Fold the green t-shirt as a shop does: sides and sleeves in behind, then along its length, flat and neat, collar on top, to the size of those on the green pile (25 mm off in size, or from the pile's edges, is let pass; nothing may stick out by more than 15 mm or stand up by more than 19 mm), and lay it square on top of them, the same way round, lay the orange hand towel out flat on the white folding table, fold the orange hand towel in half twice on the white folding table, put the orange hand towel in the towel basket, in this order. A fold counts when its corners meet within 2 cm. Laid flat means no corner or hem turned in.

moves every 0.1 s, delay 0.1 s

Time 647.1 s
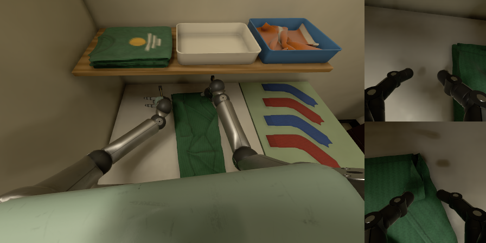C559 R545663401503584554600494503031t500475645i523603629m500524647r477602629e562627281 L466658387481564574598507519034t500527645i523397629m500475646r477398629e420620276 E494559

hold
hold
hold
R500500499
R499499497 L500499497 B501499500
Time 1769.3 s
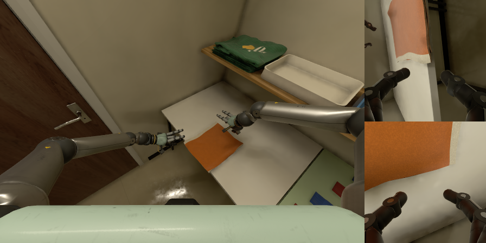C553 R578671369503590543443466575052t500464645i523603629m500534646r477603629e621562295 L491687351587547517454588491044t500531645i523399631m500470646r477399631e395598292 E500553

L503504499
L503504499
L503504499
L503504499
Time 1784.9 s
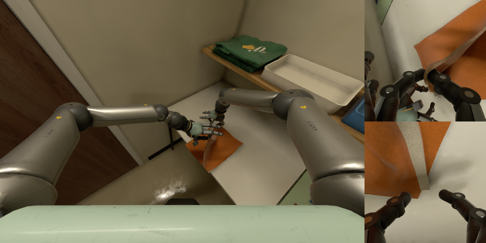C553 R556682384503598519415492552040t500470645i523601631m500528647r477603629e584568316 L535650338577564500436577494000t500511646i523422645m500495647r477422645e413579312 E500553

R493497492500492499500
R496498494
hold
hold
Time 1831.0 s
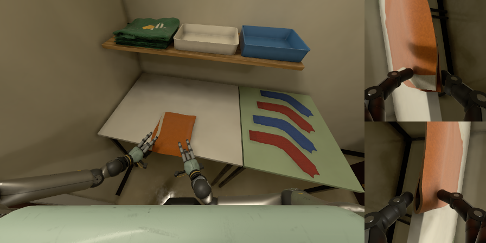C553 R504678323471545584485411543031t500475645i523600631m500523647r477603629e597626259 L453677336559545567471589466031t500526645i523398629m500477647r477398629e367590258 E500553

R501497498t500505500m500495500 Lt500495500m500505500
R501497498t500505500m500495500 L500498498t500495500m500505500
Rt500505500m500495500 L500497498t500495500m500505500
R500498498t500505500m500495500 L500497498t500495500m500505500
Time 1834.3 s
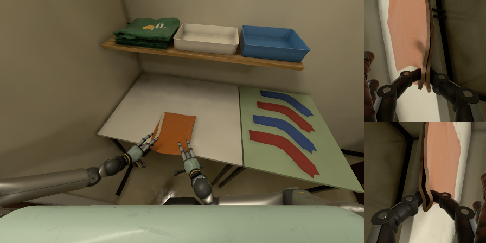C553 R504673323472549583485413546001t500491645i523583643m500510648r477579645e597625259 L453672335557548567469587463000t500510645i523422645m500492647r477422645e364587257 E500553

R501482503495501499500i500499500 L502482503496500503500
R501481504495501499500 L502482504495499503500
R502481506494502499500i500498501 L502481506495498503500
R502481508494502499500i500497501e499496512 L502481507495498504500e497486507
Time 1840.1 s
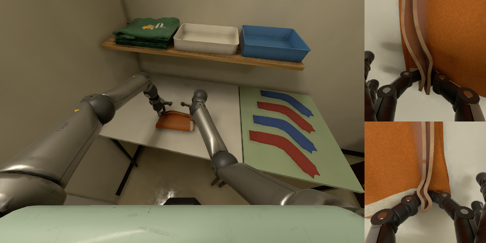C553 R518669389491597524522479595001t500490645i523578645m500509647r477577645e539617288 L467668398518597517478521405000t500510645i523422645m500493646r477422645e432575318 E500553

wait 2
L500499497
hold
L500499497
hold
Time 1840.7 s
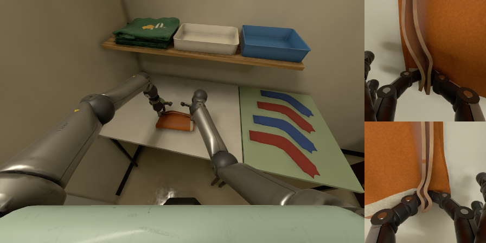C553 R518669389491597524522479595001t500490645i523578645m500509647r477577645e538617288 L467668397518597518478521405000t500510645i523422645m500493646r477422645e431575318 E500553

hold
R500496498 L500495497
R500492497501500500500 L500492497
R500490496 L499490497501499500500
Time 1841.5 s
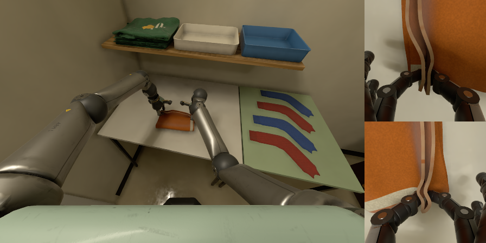C553 R517664388492596525521477595001t500490645i523578645m500509647r477577645e540619286 L467663396518596519479523405000t500510645i523422645m500493646r477422645e425573317 E500553

R500488497 L500488496502500500500
R500487497502500500500 L500488495502500499500
R500486497502500499500 L499487495502500499500
R500486497502500499500 L499486494502500500500e489494499
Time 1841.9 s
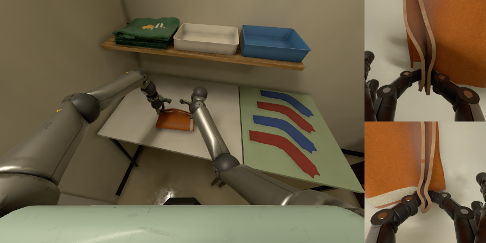C553 R517659387492596528522474594001t500490645i523578645m500509647r477577645e542619286 L466659396519596522479526406000t500510645i523422645m500493646r477422645e418573316 E500553

R501487497502500500500 L500486494502500500500e489493498
R501490499502500500500 L500490495502500499500
R502494502 L500493497
R503497506501500500500 L500497499501500500500
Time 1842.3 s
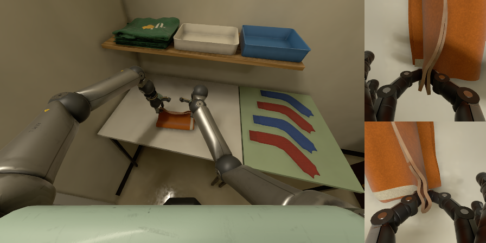C553 R517655387493595531522471593001t500490645i523578645m500509647r477577645e543620285 L466654394520595524479528406000t500510645i523422645m500493646r477422645e413571315 E500553

R503498510 L501498502
R503499510500500500500 L501499503499500500500
R502500507499500500500 L502500503
R502502505498500500500 L502502503499500501500
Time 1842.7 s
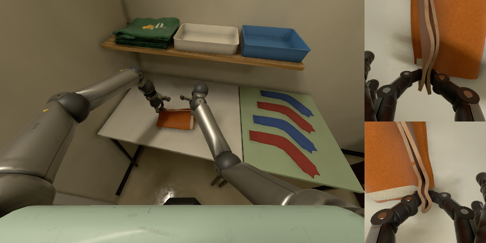C553 R517654391493595531521471593001t500490645i523578645m500509647r477577645e542618288 L466654395520595524479529407000t500510645i523422645m500493646r477422645e414571315 E500553

R502504504 L501505502498499501500
R503507503499501501500 L501506502
R502509502498501501500 L501508501498500501500
R501509501498500500500 L501510501
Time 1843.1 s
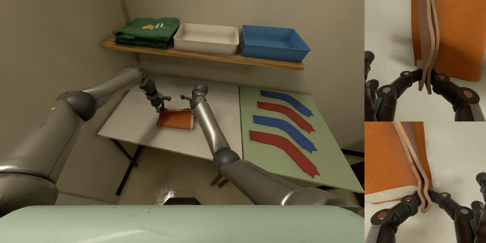C553 R518656393492595529522473594001t500490645i523578645m500509647r477577645e540616290 L467656397519596522479526406000t500510645i523422645m500493646r477422645e419571317 E500553

R501509501499500500500 L500509501499500500500
R501506500 L500506499499500500500
R501501499
R501499499500500500500
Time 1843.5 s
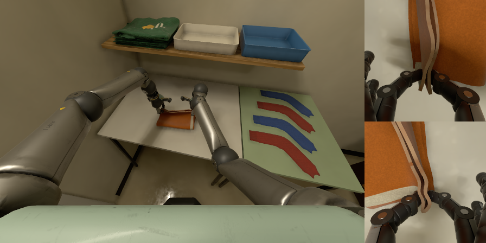C553 R518661394492596527522475594001t500490645i523578645m500509647r477577645e539615291 L467660397519596520479524405000t500510645i523422645m500493646r477422645e424572317 E500553

hold
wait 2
R502501499499500500500 L501501500
R502504500 L501504501
R501506501 L501506501499500501500
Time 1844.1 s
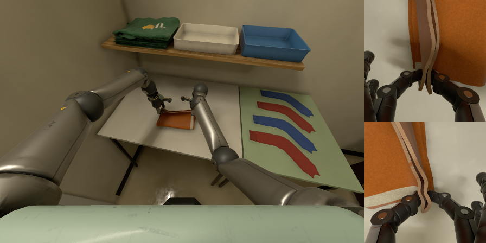C553 R518661394492596526522476595001t500490645i523578645m500509647r477577645e539614291 L467660398519596520479524405000t500510645i523422645m500493646r477422645e424572318 E500553

R501506501499500500500 L500506501
R501506501 L501506500499500500500
R501507500499500501500 L500508499
R501507500499500501500 L500508499499500500500
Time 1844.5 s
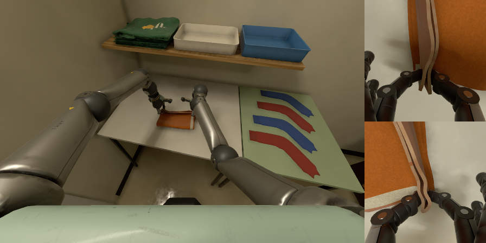C553 R518665395492597525522477595001t500490645i523578645m500509647r477577645e538613292 L467664399519597518478522405000t500510645i523422645m500493646r477422645e431573318 E500553

R501507500499500500500 L500507499
R501506500499500500500 L501505499499500501500
R501505499 L500505498
R501503499
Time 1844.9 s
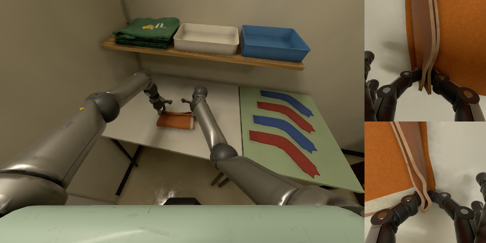C553 R519668395491597523522479595001t500490645i523578645m500509647r477577645e538612293 L467668400518597517478521405000t500510645i523422645m500493646r477422645e440574319 E500553

hold
hold
hold
hold
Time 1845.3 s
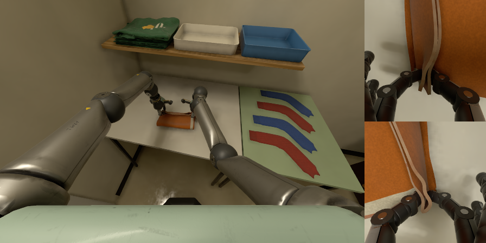C553 R519668396491597523522479595001t500490645i523578645m500509647r477577645e538612293 L467668400518597517478521405000t500510645i523422645m500493646r477422645e440574319 E500553

R502499500501500500500t500527482i500503499m500458469r500503498 L500499497502500500500t500472482i500497499m500541470r500497499
R502498501503501499500t500508493i500511494m500482488r500513493 L500498498503500499500t500492493i500488494m500517489r500488494
R501498501504501499500t500485499i500520488m500512498r500522486 L499498499504499499500t500514499i500481489m500487499r500481489
R501498501504500499500t500479500m500522500r500518489 L500498499504499499500t500521499i500482488m500477500r500482488
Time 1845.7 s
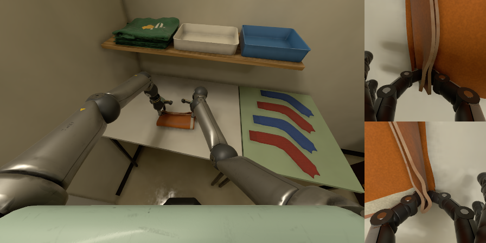C553 R519668396491596525522477595001t500489645i523581644m500508647r477581644e538613293 L467668400519596519478523405000t500511645i523419644m500493646r477419644e435574318 E500553

R501497502504500499500t500477501i500512492m500525501r500514490 L501497500504500499500t500523500i500485489m500474501r500485489
R501497501504500499500t500484501i500508494m500517501 L502497500504501499500t500516500m500482501
R501498500504500499500t500493500i500506495m500506500r500504496 L501497500504500499500t500507500m500494500
R501497501504500499500t500499500r500502498 L501497500504500499500t500501500
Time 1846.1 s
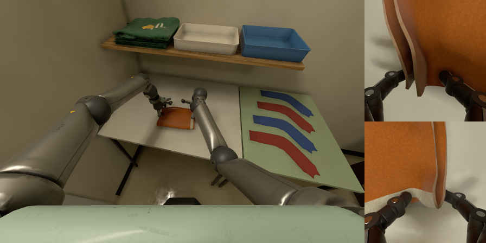C553 R519668397493595531522471593043t500470645i523598632m500530646r477600631e538614291 L467668401520595525479529407043t500531644i523399630m500470646r477399630e427576317 E500553

R501497501504500499500 L501497500504500499500m500502500
R501497501504500499500t500506499i500499501m500492499r500499501 L501497501504500499500t500493499i500502502m500511498r500502502
R501497501504500499500t500510498i500495504m500486497r500496504 L501497501504500499500t500487497i500505504m500519495r500505504
R501497501504500499500t500511497i500494505m500484496r500494505 L501497500504500499500t500486497i500508506m500520495r500508506
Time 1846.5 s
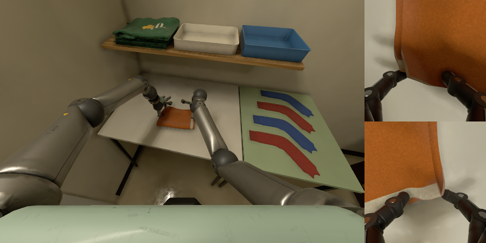C553 R519667398495593537521465591040t500470645i523602630m500528646r477602630e539616289 L468667402521593531479535409039t500530644i523398630m500474646r477398630e421577315 E500553

R501497501504500499500t500508499i500494505m500491498r500494505 L501497500504500499500t500490499i500507506m500511498r500507506
R501497501504500499500t500496502i500504497m500508503r500503497 L501497500505500499500t500508502i500495496m500486504r500495496
R502497501504500499500t500491502m500513503 L501497501505500499500
R502497501504500499500 L501497501504500499500t500511502
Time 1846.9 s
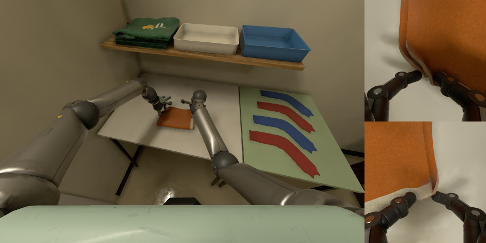C553 R519666399496591542520460589023t500477643i523597633m500518644r477597634e539618287 L468666403522591536480540411017t500521643i523403634m500486643r477403634e417579314 E500553

R501498500 L501497500
hold
hold
hold
hold
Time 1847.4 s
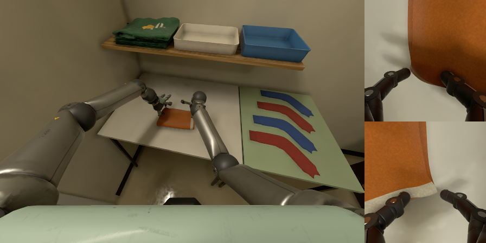C553 R520666400497589545520457588043t500469645i523602629m500530646r477602629e540619286 L468665404523589539480544412043t500531645i523398629m500471647r477397629e415579313 E500553

hold
L500499499
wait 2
L501498499
hold
R501497499t500501500m500499500 Lt500499500m500502500
R501493500501498497500t500505500m500496500 L501495499500496500500t500495500m500505500
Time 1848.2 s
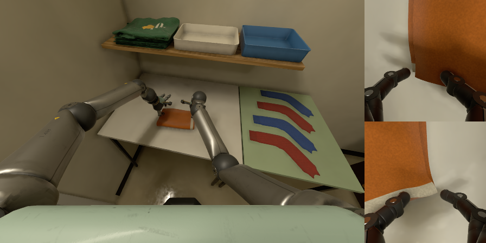C553 R520665400497589545520457588043t500469645i523602629m500530646r477602629e540618286 L468665404523589539480544412043t500531645i523398629m500471647r477397629e415579313 E500553

R501488502501497494500 L501490500501491500500
R501486502500496492500m500496500 L501488501501489500500m500505500
R501486502500496491500t500504500m500496500 L501489501501489500500t500495500m500505500
R502489502500496491500t500504500m500496500 L501490501500489500500t500496500m500505500
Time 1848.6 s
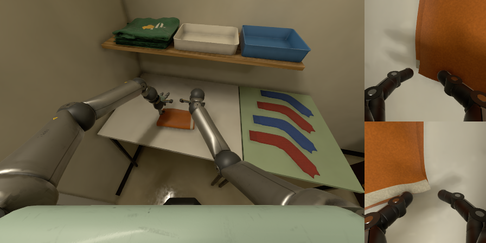C553 R520661401503589545511455588035t500473645i523602629m500526646r477602629e542617289 L468662405518589542492544411033t500527645i523398629m500476647r477397629e415579313 E500553

R502492503501495492500t500504500m500496500 L501491501500489500500t500496500m500505500
R501495503501494493500t500504500m500496500 L502493502501488499500t500496500m500505500
R501498503501492495500t500504500m500496500 L502495502501488499500t500496500m500505500
R502500504501490496500t500504500m500496500 L502497502501487497500t500496500m500505500
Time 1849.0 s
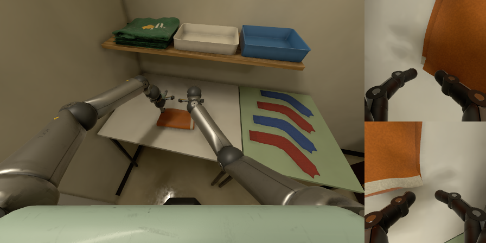C553 R520658402509588547499453588026t500477645i523602629m500521646r477602629e545615292 L468659406512588545508545411023t500522645i523397629m500481647r477397629e416579313 E500553

R502500505502489496500t500504500m500496500 L502499503501487495500t500496500m500505500
R502500505502489495500t500504500m500496500 L502500504501488494500t500496500m500505500e505503500
R502501505502489495500t500504500m500496500 L502500505501488493500t500496500m500505500e505502500
R502501505501488496500t500504500m500496500 L503500505501487493500t500496500m500505500
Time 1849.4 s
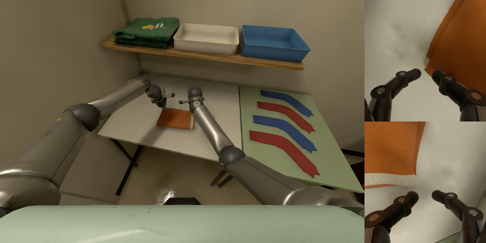C553 R521659406508586551479452585016t500482645i523602629m500516646r477602629e547615292 L469659408510587549531544416012t500518645i523397629m500488647r477397629e418581313 E500553

R502501505501488496500t500504500m500496500 L503500504502487493500t500496500m500505500
R502502506502488495500t500504500m500496500 L503501504502487493500t500496500m500505500
R501502506502488495500t500504500m500496500 L502501505501487492500t500496500m500505500
R501501505501488495500t500504500m500496500 L503501506501487492500t500496500m500504500
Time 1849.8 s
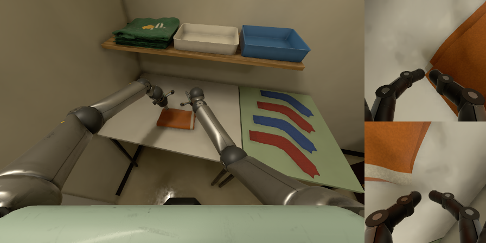C553 R521660408505585553462452580009t500486645i523602629m500512646r477602629e548615292 L470659411509585552549541423004t500514645i523397629m500492647r477397629e419583312 E500553

R502501505500488495500t500504500m500496500 L503502506502486493500t500496501
R502502505500488495500t500504500m500496500 L503502505501487493500t500496500
R501502505500489495500t500504500m500496500 L503501505501487493500t500495500
R500504505499489495500t500504500m500496500 L503502506500488493500t500497499m500506498
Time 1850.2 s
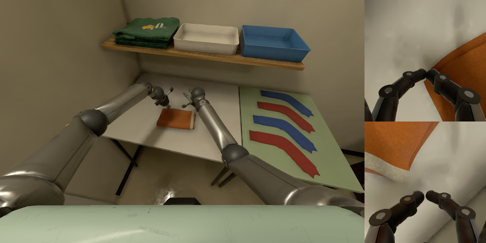C553 R521661411502584553445456571000t500490645i523602629m500508646r477602629e549614294 L471660414508584554568535435000t500510645i523397629m500495647r477397629e422586312 E500553

R500504504499490495500t500500501m500499500 L504503507499488493500t500487494i500502502m500521489r500502502
R500504504499490496500t500508497i500499501m500487494r500498502 L504504507499489493500t500492496i500508506m500514493r500508506
R501505503499490496500t500519490i500496503m500471483r500496504 L503505506499489494500t500497498i500508506m500505497r500508506
R500506502499491496500t500529481i500493506m500459468r500494505 L502506505499489494500t500498499i500506505m500504498r500506505
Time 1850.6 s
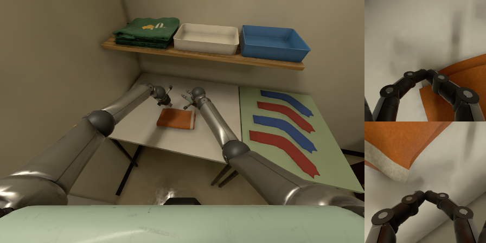C553 R521664413500585552432462562000t500492645i523602630m500505646r477602630e550612296 L472662417508584554582526448000t500509645i523402633m500496647r477402633e427588312 E500553

R500506501499491496500t500525485m500465475r500494505 L503507504499490494500i500507505r500507505
R500507501499492496500t500517490i500494505m500474483r500494505 L502508502499491494500
R501510499500493497500t500510494i500494505m500482490r500494505 L501509500499491495500t500498499i500501501m500504498r500501501
R501515498500496498500t500504497i500493505m500492495r500493505 L500515499500494497500i500501500r500501500
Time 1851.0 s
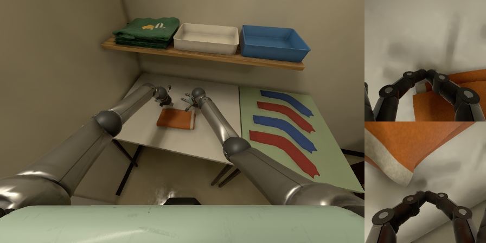C553 R521668414498586551421467553000t500493644i523594636m500504646r477595636e551609299 L473667420507584553591516462000t500509645i523409639m500495647r477409639e435589313 E500553

R500519498t500499499i500492505m500500499r500493505 L500520498i500499499r500499499
R500512499t500499499i500497502r500497502 L500514497i500499499r500499499
R500503498i500500499 Li500500499r500500499
Rr500503497 Li500501500r500501500
